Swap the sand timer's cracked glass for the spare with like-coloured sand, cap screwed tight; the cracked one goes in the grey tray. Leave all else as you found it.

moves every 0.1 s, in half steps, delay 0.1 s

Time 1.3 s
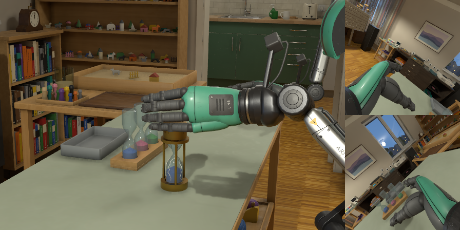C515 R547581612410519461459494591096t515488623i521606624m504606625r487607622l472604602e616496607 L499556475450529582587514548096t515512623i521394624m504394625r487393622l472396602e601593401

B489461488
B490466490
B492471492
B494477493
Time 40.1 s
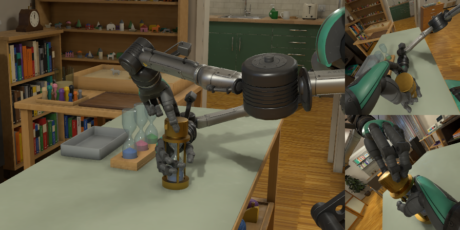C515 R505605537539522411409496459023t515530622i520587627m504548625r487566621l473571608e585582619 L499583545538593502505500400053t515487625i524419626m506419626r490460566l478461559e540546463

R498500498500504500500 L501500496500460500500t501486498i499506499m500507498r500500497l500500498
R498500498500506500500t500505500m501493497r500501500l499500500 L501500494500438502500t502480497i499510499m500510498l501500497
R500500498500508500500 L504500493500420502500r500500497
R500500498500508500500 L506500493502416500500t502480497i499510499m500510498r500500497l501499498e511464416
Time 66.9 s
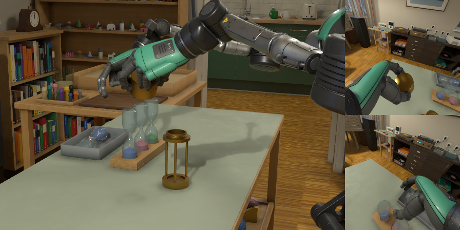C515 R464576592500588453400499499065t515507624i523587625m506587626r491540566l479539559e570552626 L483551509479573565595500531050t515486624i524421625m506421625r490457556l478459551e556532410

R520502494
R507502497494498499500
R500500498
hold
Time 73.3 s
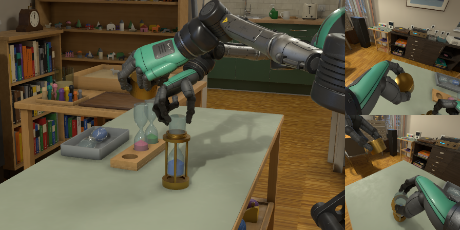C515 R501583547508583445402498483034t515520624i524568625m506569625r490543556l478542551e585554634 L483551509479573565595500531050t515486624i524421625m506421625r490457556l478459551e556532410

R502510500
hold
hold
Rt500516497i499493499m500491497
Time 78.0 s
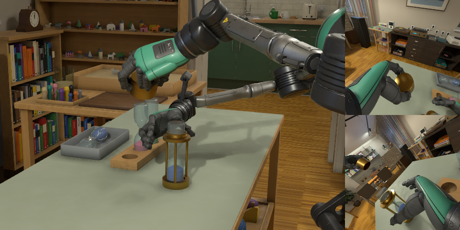C515 R497597559525523406403500475094t515491624i521597627m504602625r487601622l473589608e590575627 L483552509478573565595500531050t515486624i523421625m506421625r490457556l478459551e555532411

R514522446500506500500m500494500r500496500l500500501 L509508514495494497500
R516522438t500505500m500494500r500496500l500497501 L508508518495492497500t502476495
R514518438500502500500t500505500i500509498m500495500r500495500l500496501 L510510521495492497500
R512512445t500505500m500495500r500495500l500495501 L513512523493490496500e481488531
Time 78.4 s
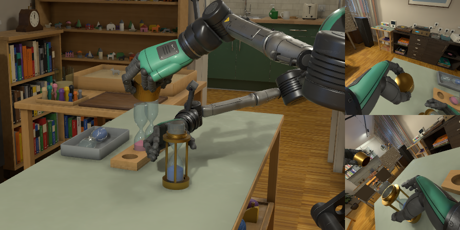C515 R500602547522523405402500478081t515499624i521595627m504595625r488596622l473591608e591579625 L485554513477576561593499536050t515486624i523421625m506421625r490457556l478459551e552531415

R509508459t500505500m500495500r500495500l500495501 L515514526493490496500e479486536
R508506473t500505500m500495500r500495500l499498500 L514514530491490496500e479488538
R504502484t500505500m500495500r500495500l499501499 L516516530491488496500e478490544
R502502492t500504500m500495500r500495500l499503498 L516516530491488494500e480488545
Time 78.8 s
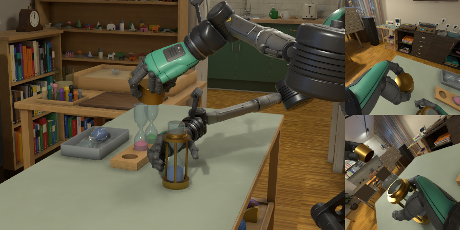C515 R502604539521523405402500478076t515505624i521602625m504589625r488590622l473583611e591580624 L487557518475580554590498543050t515486624i523421625m506421625r490457556l478459551e548528424

Rt500504500m500495500r500495500l499503498 L516516530491488494500
Rt500504500m500495500r500495500l499506498 L516516530491488496500
Rt500504500m500495500r500495500l499508498 L516518530491488496500
Rt500499500m500495500r500495500 L514516530491488496500
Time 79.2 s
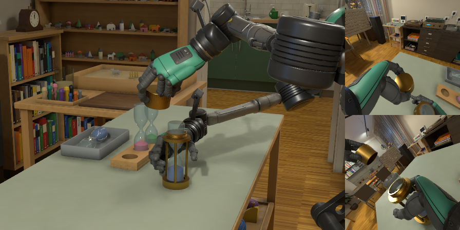C515 R502604539521523405402500478068t515509624i521602625m504583625r488584622l473584611e591580623 L491562525474585546586498551050t515486624i523421625m506421625r490457556l478459551e543527434

Rm500495500r500495500 L516516530491488494500
Rt500498500m500495500r500495500 L516516530491488494500
Rm500495500r500495500 L516516530491488496500
Rm500495500r500495500 L514516530491490496500
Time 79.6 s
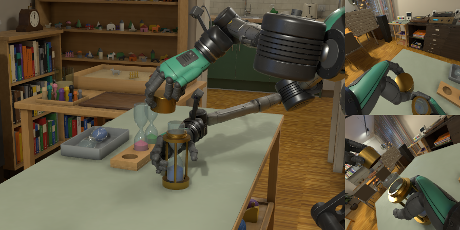C515 R502604539521523405402500478067t515508624i521602625m504578625r488578622l472590609e591580623 L493565530474588539581498558050t515486624i523421625m506421625r490457556l478459551e541526443

Rm500495500r500495500 L512514527493490496500
Rm500495500r500495500 L511512523495492497500
Rm500495500r500495500 L512510519495494497500e498496534
Rm500495500r500495500 L509508516497494497500t501476495i499512498e500494529
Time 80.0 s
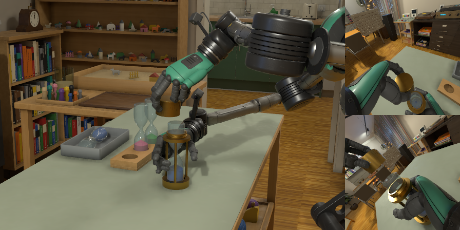C515 R502604539521523405402500478063t515508624i521602625m504571625r488571622l472590609e591580623 L496569537474591531576499565050t515486624i523421625m506421625r490457556l478459551e540526455

Rm500495500r500495500 L507506516498496500500
Rm500495500r500495500 L506504512498498500500
Rm500495500r500495500 L508504510
Rm500495500r500495500 L506504510500498500500
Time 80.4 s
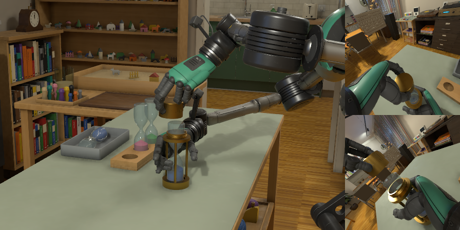C515 R502604539521523405402500478060t515508624i521602625m504565625r488565622l472590609e591580624 L498571540474592529574500567050t515486624i523421625m506421625r490457556l478459551e540526459

Rm500495500r500495500 L506504510500498500500
Rm499495500r500495500 L506504510
Rm499495500r500494500 L506502510
Rm500495500r500500499 L506502512
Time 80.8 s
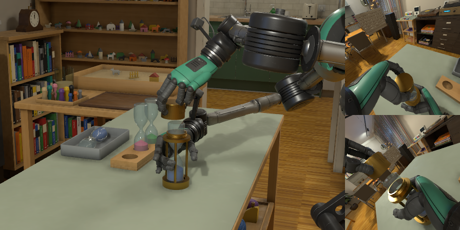C515 R502604539521523405402500478058t515508624i521602625m504559625r488561622l472590609e591580623 L499572542474592529574500567050t515486624i523421625m506421625r490457556l478459551e540527461

Rt500505500i501500500m500499499r500515499 L506502512
Rt500515499i500495501m500499498r500517499 L506504510
Rt501523497i500490502m500497497l500499500 L506504510
Rt501521497i500491502m501494497 L506502510
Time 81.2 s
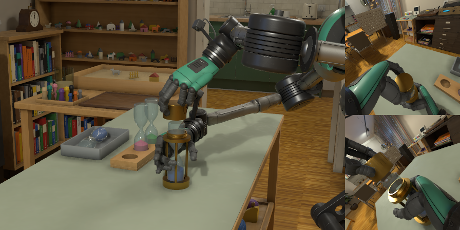C515 R502604539521523405402500478052t515512624i521600626m504557625r488571622l472590609e591580623 L500573544474592529574500567050t515486624i523421625m506421625r490457556l478459551e540528463

Rt501516498i500494501m501489497r500497500 L504502509
Ri500495499m501487496r500497500l500498500 L504502509
Rt500507499i500495499m500487496 L503502507
Rt500508498i500494498m500487495r500497500
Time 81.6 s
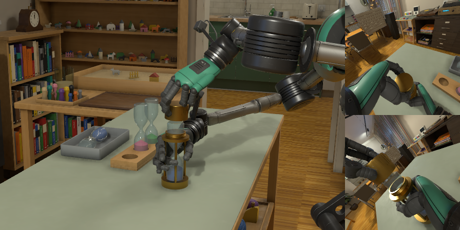C515 R502604539521523405402500479026t516529622i521586628m504553625r488573621l472588609e591580624 L501574546474592529574500567050t515486624i523421625m506421625r490457556l478459551e540528466

Rt501508498m501486494l500498500 L502500500
Rt501508498i500497498m502485493
Rt501508499i500497499m502484493r500497500
Rm499486494l500498500
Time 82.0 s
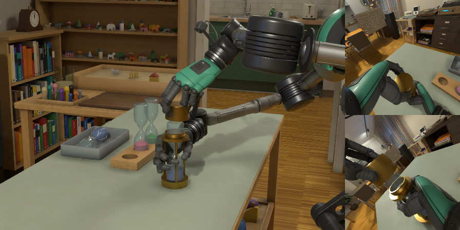C515 R502604539521523405402500478018t516533621i521581626m506550625r488571621l472585609e591581623 L501574547474592529574500567050t515486624i523421625m506421625r490457556l478459551e540528466

hold
Rt500507499m501489495r500498500
hold
Rm501488493r500498500l500499500
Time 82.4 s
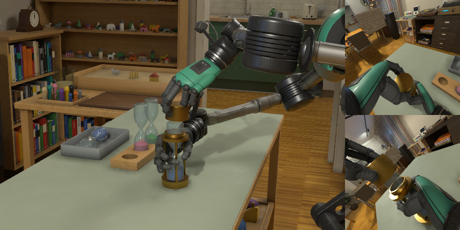C515 R502604539521523405402500478018t516532622i521579626m505550626r488568621l472584609e591580624 L501574547474592529574500567050t515486624i523421625m506421625r490457556l478459551e540528466

R500500498500500500500
R502500500498500502500r500498499l500499500
R504504501498500502500
R504504501500500502500
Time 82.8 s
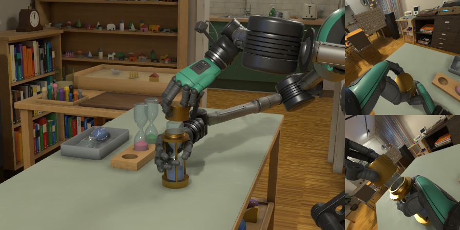C515 R502603539521522405402498478018t516532622i521579626m502549626r487566621l472583609e591581623 L501574546474592529574500567050t515486624i523421625m506421625r490457556l478459551e540528466

R502504500500500502500i500499500l500499500
hold
hold
R500504498t498507499r500499500l500498500
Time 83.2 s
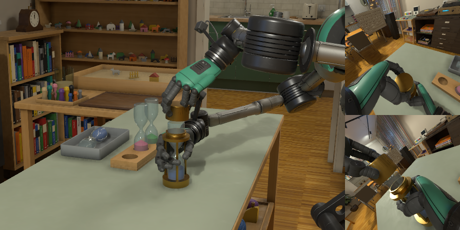C515 R502603539520522404402496479017t516532622i521579626m502549626r487566621l472581609e592582623 L501574547474592529574500567050t515486624i523421625m506421625r490457556l478459551e540528466

hold
L498500498498500498500t500476496i500512498
Rm503487493l501498500 L497504497
R500504498 L495510495
Rm503486492r500499500 L497522495
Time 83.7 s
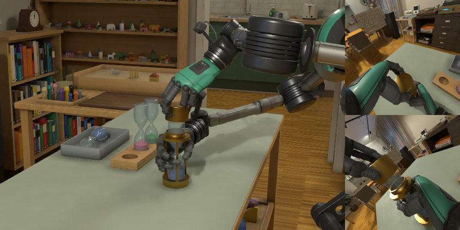C515 R502604539520522404402497479018t516531622i521579626m505549626r487565621l473579609e592582623 L501576546475593528574499567050t513486624i524422625m506421625r490457556l478459551e540529466

R500502498498498500500m500488493l500499500 L498528498
R500500498 L500526498t503475495
R500500498500500500500 L500520498
L500514500e501498506
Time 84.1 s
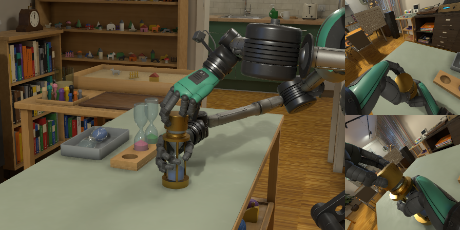C515 R502604539520521404402496478018t515531622i521579626m506549626r487564621l472578609e592582623 L500581546475593528574499567050t513486624i524422625m506421625r490457556l478459551e540531465

L500510500e501498504
Lt504476495
L502504498
L502504498498500500500
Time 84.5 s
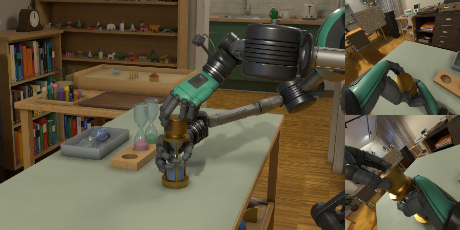C515 R502604539520521404402497478018t515531622i521579626m506549626r487564621l472578609e592582623 L500583546475593528574499568050t515486624i524421625m506421625r490457556l478459551e540532466

L500502500
hold
Rt500507500m499487493r500499500l500499500 L502502500500500500500
hold
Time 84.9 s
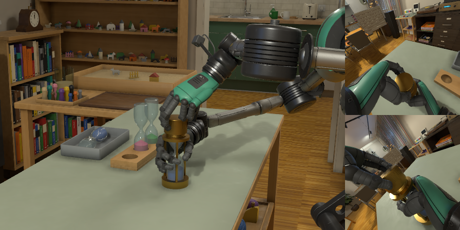C515 R502604539521521404402497478018t515531622i521579626m506549626r487564621l472578609e592582623 L500583546475593527574499568050t516486624i524421625m506421625r490457556l478459551e540532466

R502500500t500506500 L500502500500506500500t500478497i498511499
R502500500500500500500t501507499i500501500r500499500l500499500 L500502500500512500500t500479497m500511498
R500502498500498500500i500502500 L498502500500528500500
R500502498500496500500l500499500 L497504497500548500500m500510498
